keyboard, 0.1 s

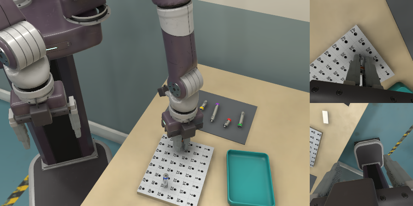R -222 514 436, 0 100 0, -96 0 -29, 94. L 63 688 547, 0 100 0, 94 0 35, 12. Camera 722, -1 70 72, 100 1 0

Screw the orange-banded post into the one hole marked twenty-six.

L> e12 x12
